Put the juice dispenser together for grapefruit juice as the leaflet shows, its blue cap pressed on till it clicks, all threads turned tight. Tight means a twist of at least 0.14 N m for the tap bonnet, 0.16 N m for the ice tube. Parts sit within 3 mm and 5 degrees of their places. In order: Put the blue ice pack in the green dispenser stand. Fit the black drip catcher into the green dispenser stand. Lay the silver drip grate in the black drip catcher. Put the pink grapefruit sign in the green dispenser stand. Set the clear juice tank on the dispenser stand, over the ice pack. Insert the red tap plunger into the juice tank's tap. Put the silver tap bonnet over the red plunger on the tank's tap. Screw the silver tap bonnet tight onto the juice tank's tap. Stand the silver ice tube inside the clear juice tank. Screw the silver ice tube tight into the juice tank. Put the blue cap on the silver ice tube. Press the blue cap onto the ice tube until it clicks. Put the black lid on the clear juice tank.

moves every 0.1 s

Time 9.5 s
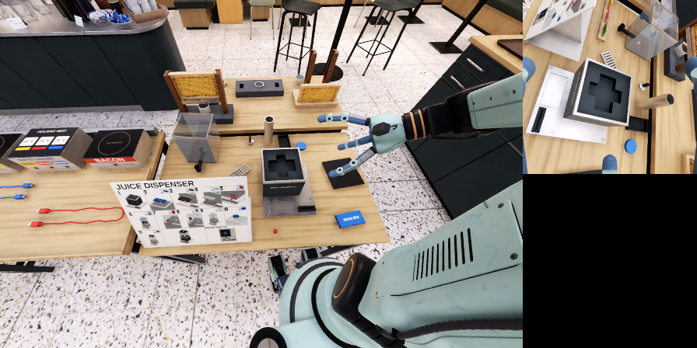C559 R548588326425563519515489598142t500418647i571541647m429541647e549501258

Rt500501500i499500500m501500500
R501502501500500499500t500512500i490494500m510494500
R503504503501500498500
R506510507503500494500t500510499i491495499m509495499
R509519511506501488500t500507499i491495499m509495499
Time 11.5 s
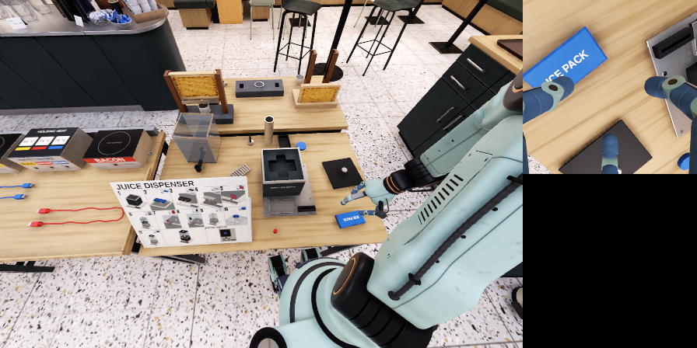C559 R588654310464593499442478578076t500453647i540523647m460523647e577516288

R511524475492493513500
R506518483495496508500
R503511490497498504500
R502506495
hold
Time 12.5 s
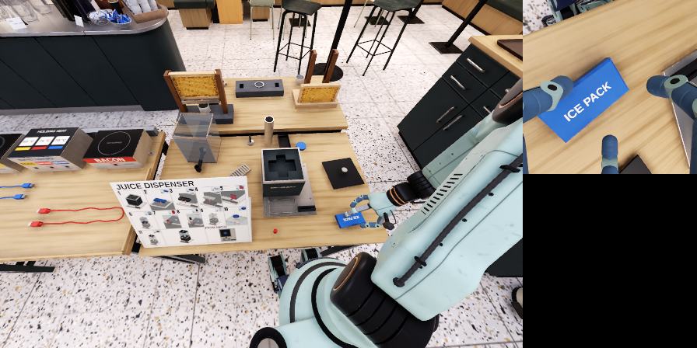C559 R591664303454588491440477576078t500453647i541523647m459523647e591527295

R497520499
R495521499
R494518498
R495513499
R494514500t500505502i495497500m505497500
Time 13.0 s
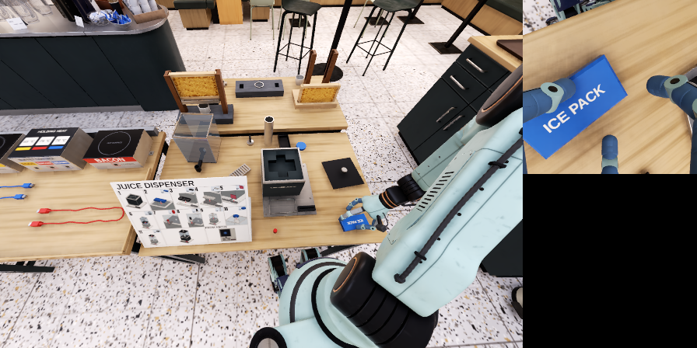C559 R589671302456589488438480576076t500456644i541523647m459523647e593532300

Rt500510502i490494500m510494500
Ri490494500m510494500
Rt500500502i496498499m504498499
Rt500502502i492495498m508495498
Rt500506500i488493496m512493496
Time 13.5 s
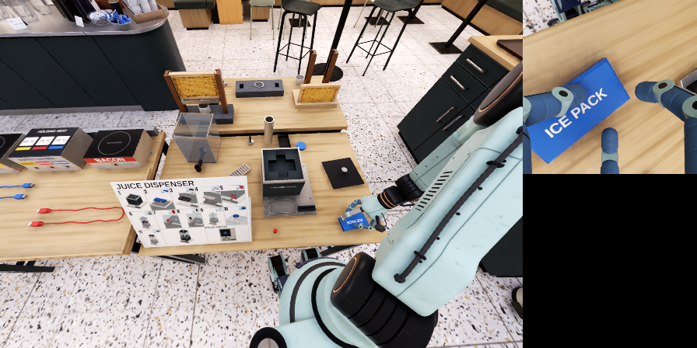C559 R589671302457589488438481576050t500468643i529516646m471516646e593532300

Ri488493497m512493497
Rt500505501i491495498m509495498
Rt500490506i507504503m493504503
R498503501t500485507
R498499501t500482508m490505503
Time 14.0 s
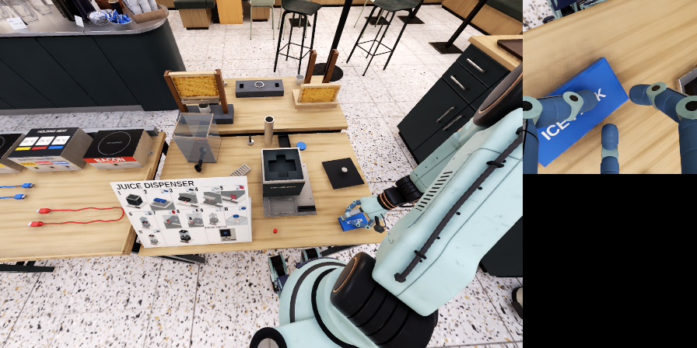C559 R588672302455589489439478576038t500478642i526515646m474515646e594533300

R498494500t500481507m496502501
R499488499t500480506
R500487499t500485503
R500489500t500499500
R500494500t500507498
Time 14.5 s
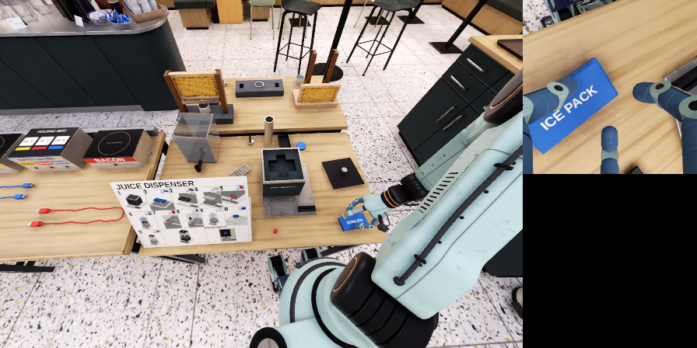C559 R588666302454588490439477576057t500458649i529516647m471517647e591529297

R500498500t500509498
Rt500506498
hold
R500499500t500496499i505503500m495503500
R501495500500501498500t500487500i512507500m488507500
R502490500501501497500
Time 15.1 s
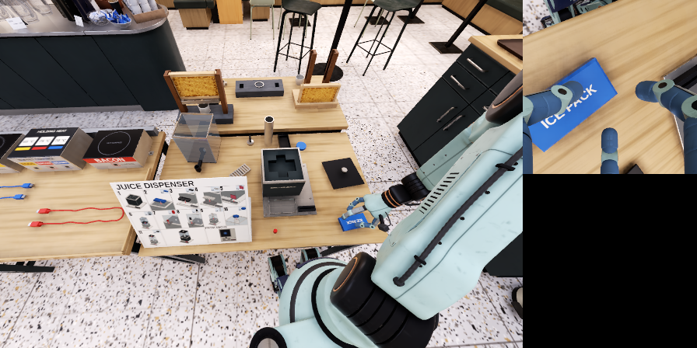C559 R588665302455589491439477576062t500460646i533519647m466519647e590527296

R504487499502501496500
R506487498502500496500
R509492496501500500500
R510497495499500503500
R509501496498500504500
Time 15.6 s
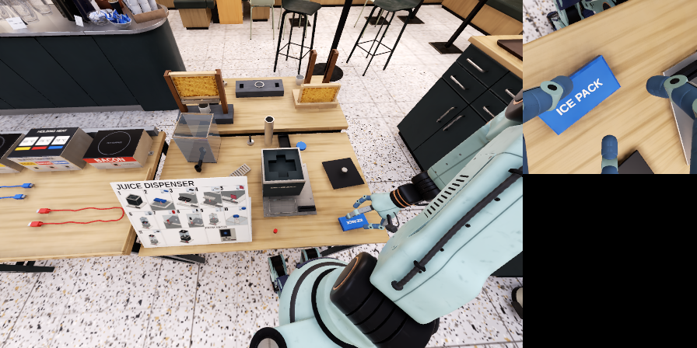C559 R592660300457590493439477576078t500453647i541523646m459523647e589523292

R506502497498499504500
R503501498
hold
hold
hold
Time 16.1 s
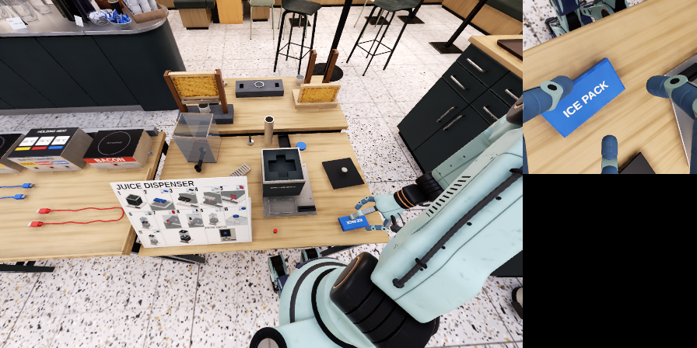C559 R593660299454588491440476576078t500453647i541523646m459523647e592525292

R500505500
R500510500499501500500
R498517500
R497523499
R495523499
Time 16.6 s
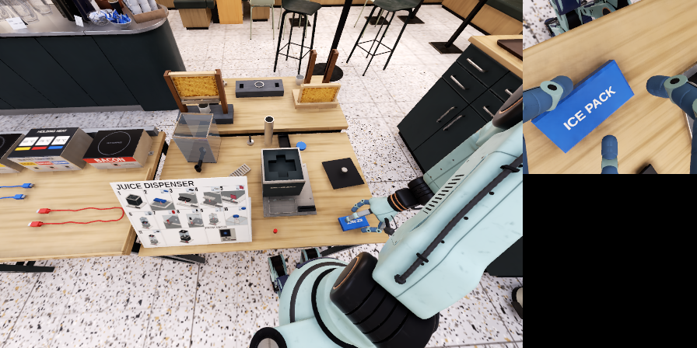C559 R593667299454588490440477577078t500453647i541523646m459523647e595530296

R494520498
R495513498
R496507499
R498503500
hold
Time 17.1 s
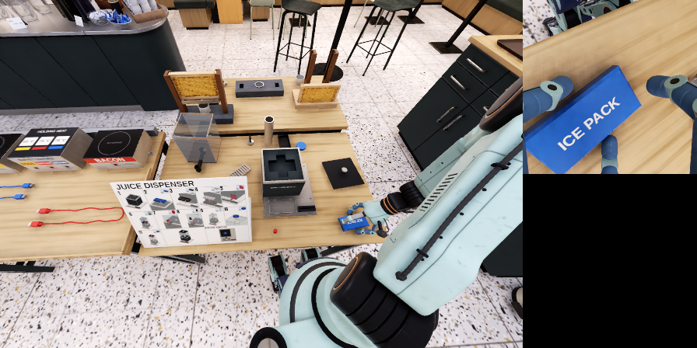C559 R590674299454588491440477577078t500453647i541523646m459523647e597535299

hold
Rt500506500i495497500m505497500
Rt500512500i490494500m511494500
Rt500512500i489494500
Rt500503499i496498499m504498499
Rt500505498i494497498m507495498
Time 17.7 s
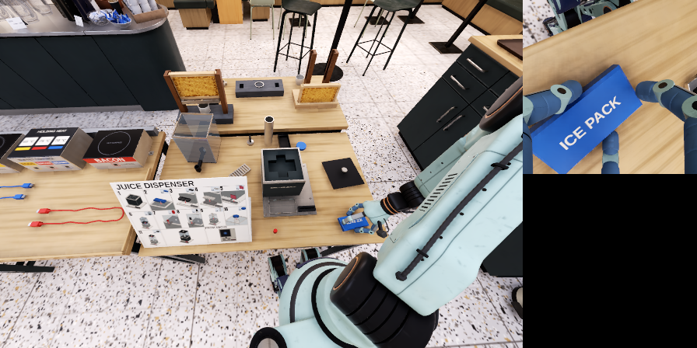C559 R590674299454588491440477577060t500461647i531518646m466521647e597535299

Rt500508497i491495497m512492496
Rt500509498m511492497
R500497500t500511498i492495498m512490497
R500494500t500512498i495497499m510488497
R500489500
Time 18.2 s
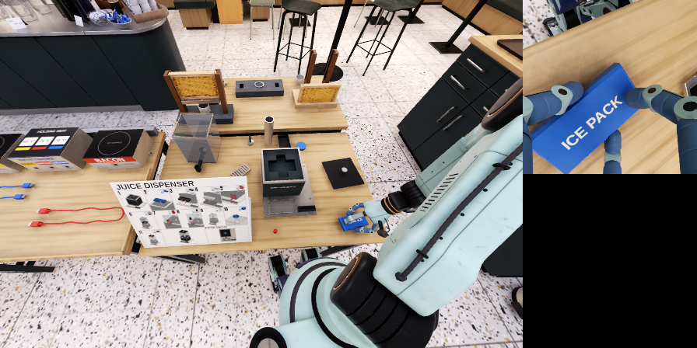C559 R590672299454588491440477577049t500463646i521512643m469522646e597534298

R500484500
R500485500m510486496
R500488500
R501494500
R501498500
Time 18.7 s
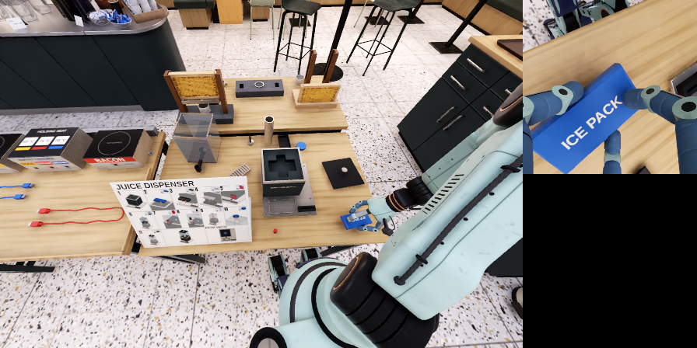C559 R590666299454588491440477577049t500463646i520511643m469521646e594528295

Rm509485496
hold
hold
R498497501501499499500
R497493503502497499500
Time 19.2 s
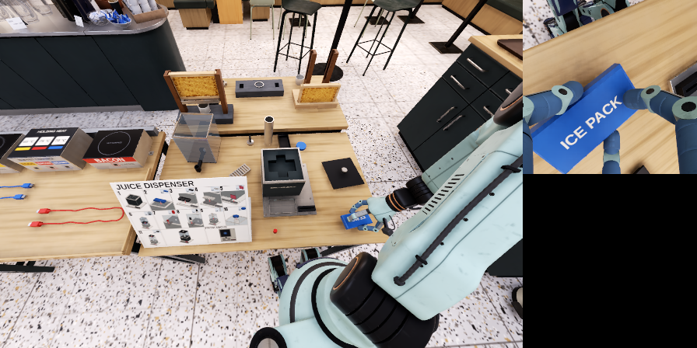C559 R590665299455589491439477576049t500463647i520511643m469521647e593528295

R493488505504492498500
R489484508507486496500
R484478512510478494500
R480474515512472493500
R477472516513470493500
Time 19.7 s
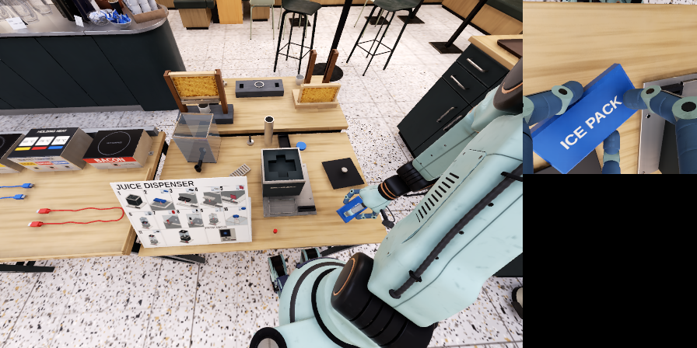C559 R583655305467594492414474543049t500463647i520511643m469521647e578517291

R477473516511471494500
R477474517509472493500m509485496
R475475518508472493500
R474475519508472494500
R473476519507472494500
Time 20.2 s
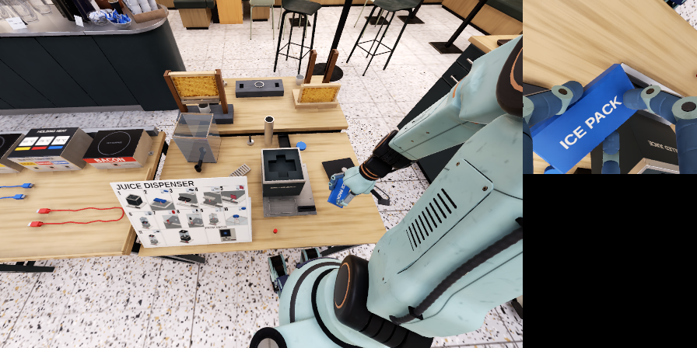C559 R570641315484598494402483489049t500463647i520511643m468520647e558507278

R473477519505472493500
R472478520504471493500
R472480520504470493500
R472482520503470493500
R471484520501470493500
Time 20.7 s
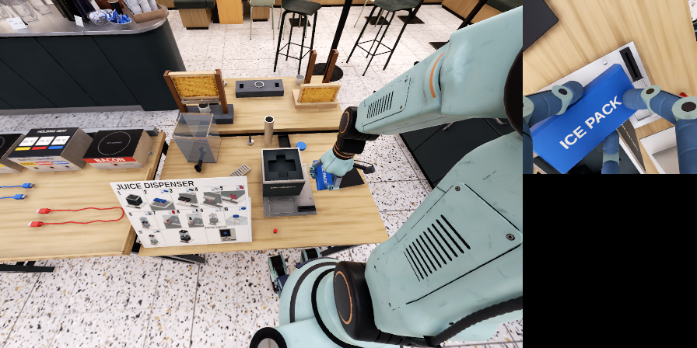C559 R555630326501600496423499437049t500463647i520511643m468520647e549504270

R470486521500470492500
R469489522500471492500
R467491523499470493500
R467494522497471493500
R469497521497472492500
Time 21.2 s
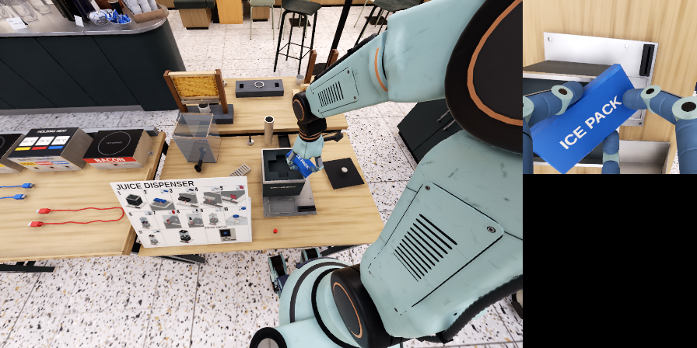C559 R539625338518598498468504405049t500463647i520511643m468520647e544506275

R472502520496472492500
R475505519495471492500
R479509517493471491500
R483513515492470490500m508485496
R488517513492472491500
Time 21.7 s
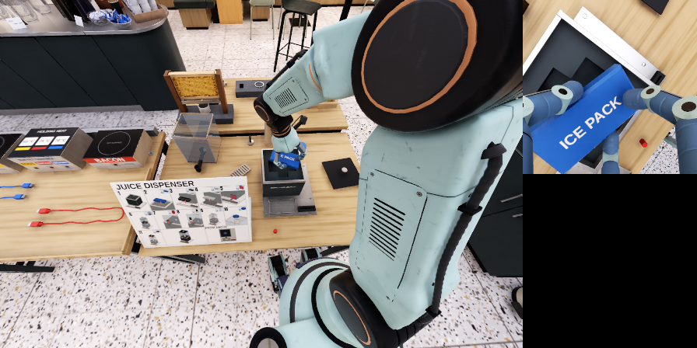C559 R527630348535593501523492403049t500463647i520511643m467520647e535513287

R491518510492475491500
R495517506494481493500
R497516504496488496500
R499512502498494498500
R500508501m511487496
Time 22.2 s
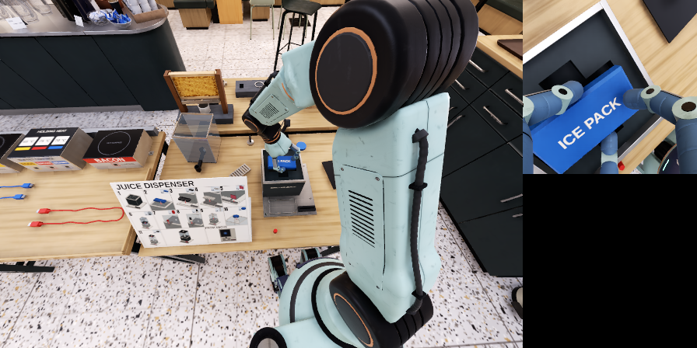C559 R526638351544590503545480413050t500463647i520511643m466519647e528519295

R500504500500499500500
hold
hold
R501500500500499500500
R502501500499497500500
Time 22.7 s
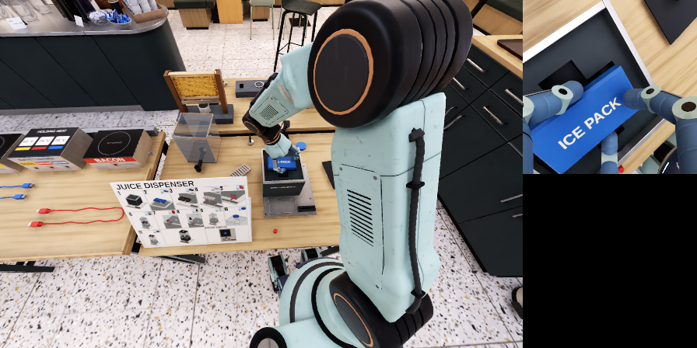C559 R526639351544590503547480414050t500463647i520511643m466519647e528520296

R502501500499497500500
R501501500499497500500
hold
R500500500
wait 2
R500501501
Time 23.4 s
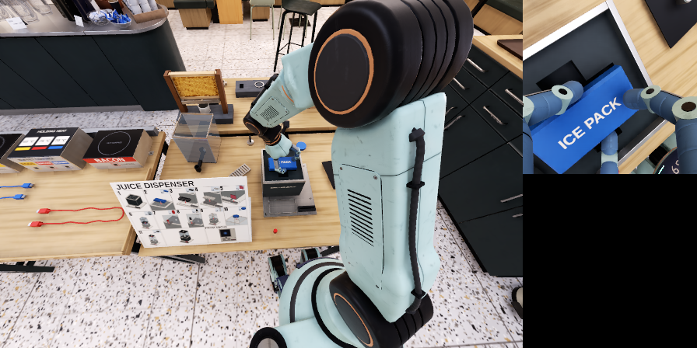C559 R526639351544590504550479416050t500463647i520511643m466519647e528520296

R501503501500499500500
R501505500
R500508500
R500511500
R500511500
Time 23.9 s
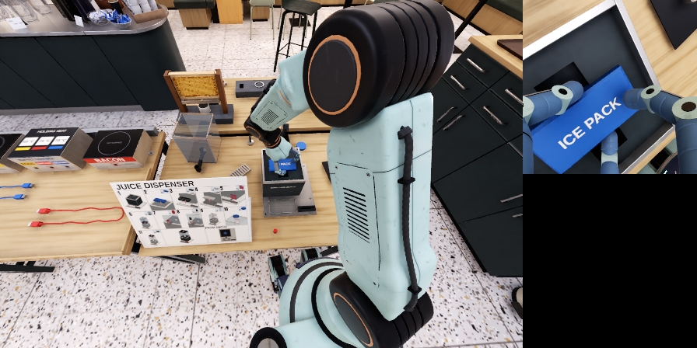C559 R527643351544590504551479417050t500463647i520511643m466519647e527522298

R500509500
R500506500
R500503500
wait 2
R500501500t500506499m506493499
Rt500501500m500500501
Rt500498500i502501500m498501500
Rt500496500i504502501m496501500
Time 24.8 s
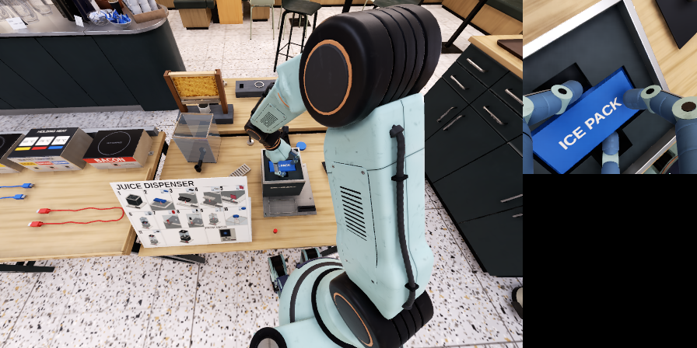C559 R527646351544590504551479416052t500462647i520511643m465521647e526523300

Rt500490500i515509502m491504499
Rt500490500i516509503m491504500
Rt500496499i514508502m490505499
Ri508505501m491506499
Rt500502500m491506499
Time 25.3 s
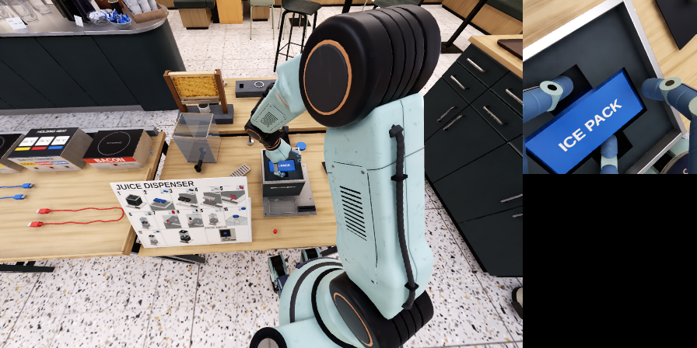C559 R527646351544590504551479416074t500453646i537521646m461522646e526523300

Rm491507500
Rm490507500
Ri501501501
R500500498499500499500m490508499
Ri501500500m489508499
R499500497500500500500
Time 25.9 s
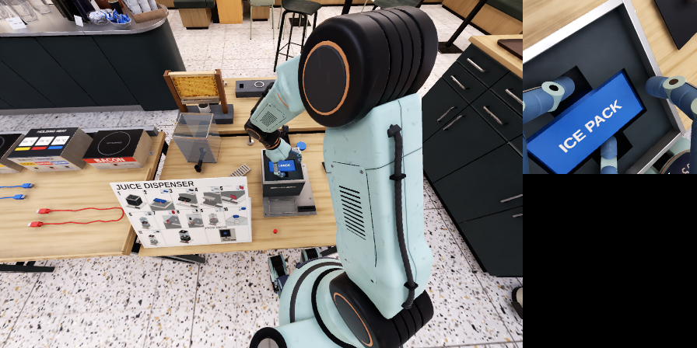C559 R527646351544590503550478416076t500454647i540523647m459522646e526524300

R499498497m490509500
R499495497501501501500m489509499
R500491497504505502500
R501487498509510505500m492507499
R504483499514516509500t500512500i490494500m508496500
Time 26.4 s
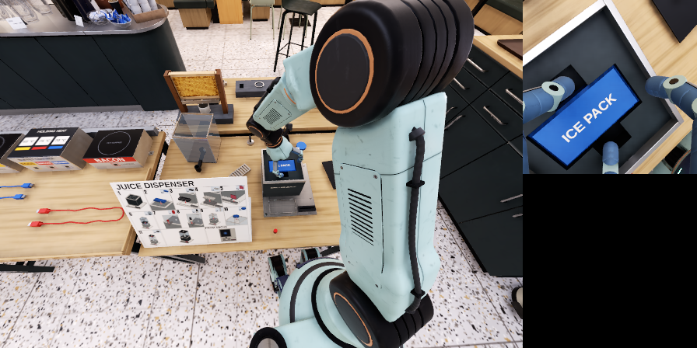C559 R527641351539592507542489410084t500455647i540523646m450530646e529520296

R508480500519524513500
R511480501521529516500t500512500i490494500m510493501
R512482502520530517500t500511500i489494500m510493500
R513484503518531518500t500505500i494497500m510493500
R513486504516531518500t500505500i496498500m510494500
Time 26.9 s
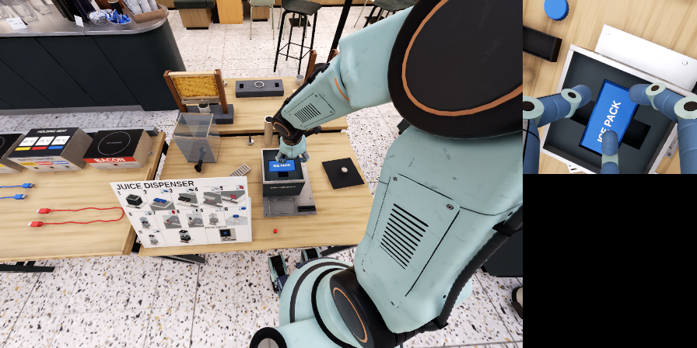C559 R531632352521595524492526404049t500472647i526515647m466520647e539509282

R514488505514531517500i497498500m510494500
R515490507512531517500i498499500m501499500
R516492509510531516500t500506498i493496498m504497498
R517493511509532515500t500501500i499500500m504497500
R516494513508532514500t500499500m504498500
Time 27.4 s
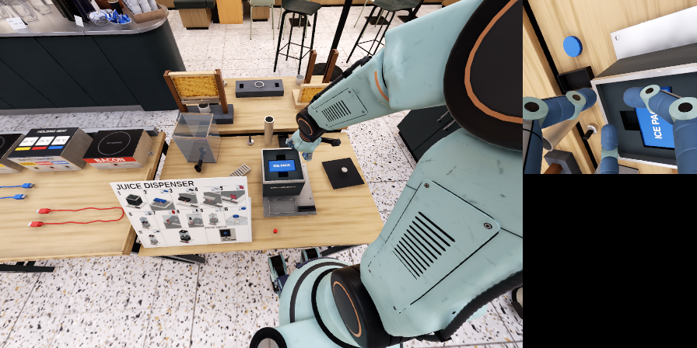C559 R540627357510592537427532439035t500476646i521512646m475514646e545506275

R516496515507532514500i502501501m503499501
R515498517506532514500m502499500
R514499518505533513500
R512499519505533514500
R510500519505533515500
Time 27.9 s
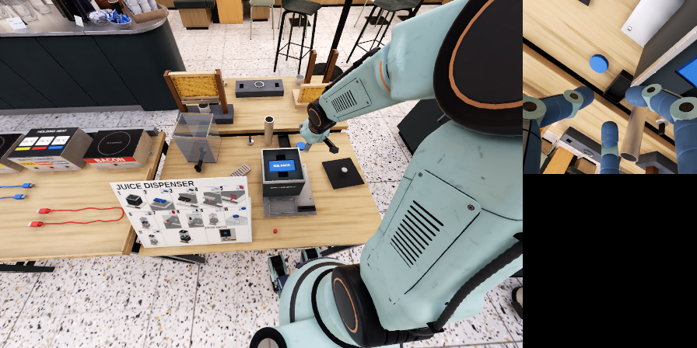C559 R548626367510591541401512497036t500474646i522513647m477513646e546507279

R509501519505533515500
R507501519504532515500
R504502519504532515500
R503503519504533516500
R501504520504532517500
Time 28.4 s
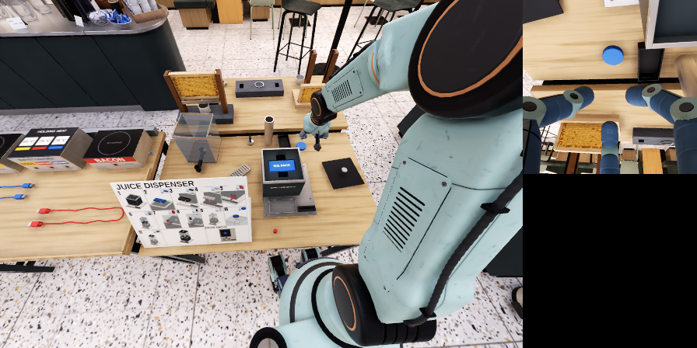C559 R550627376510590542415486551036t500474646i522513647m477513646e547511287

R499505520504531517500
R497507520504532517500
R495509519503532517500
R493510519503532517500
R492512519503531517500
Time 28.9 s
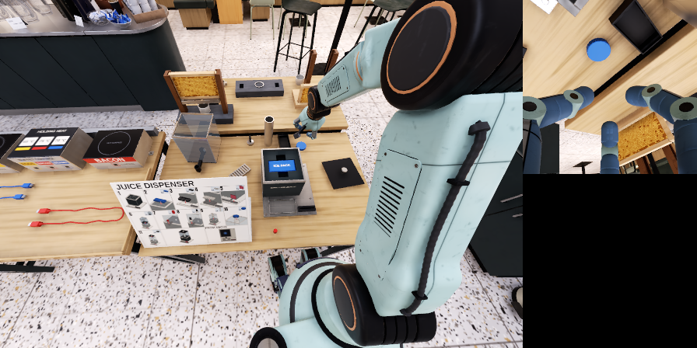C559 R548631387507590542467462586036t500474646i522513647m477513646e547516296

R491514519502531518500
R491516517501531518500
R491517516501531517500
R491518515500531517500
R492519514499531517500
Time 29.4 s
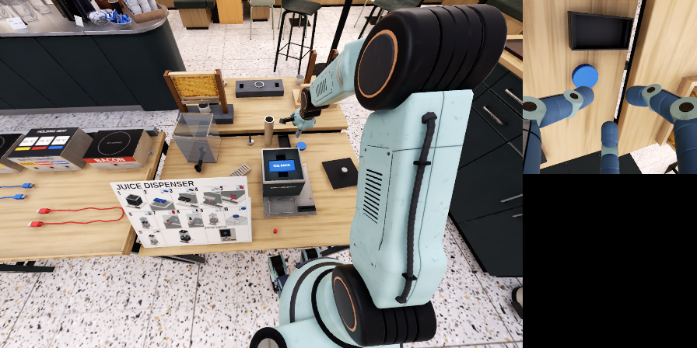C559 R543641397502591541539461584036t500474646i522513647m477513646e545525306

R493520513499533517500
R494520511498534517500
R495520510497534517500
R496522510497534516500
R497524509497535515500
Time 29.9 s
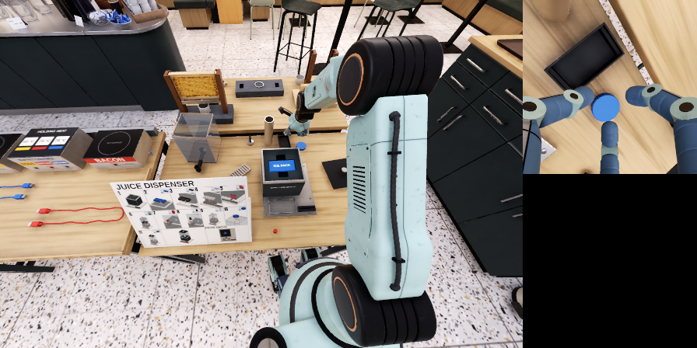C559 R540653403499593536590485541036t500474646i522513647m477513646e545535315

R497523508497532514500
R497519506497524511500
R498514504498516507500
R499510503499509503500
R499506502500504501500
